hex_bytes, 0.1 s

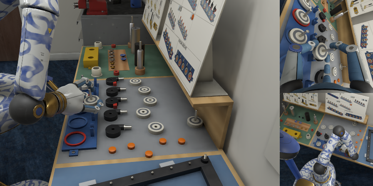R -152 391 680, 40 34 85, 85 -48 -21, 41, tips 0 -32 147, 16 9 142, -29 20 147. Base. Camera 479, 1 49 87, 100 -1 0

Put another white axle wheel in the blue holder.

7AF77F74C7E67D9802D148007DE81982D81381A7DA816818800800800
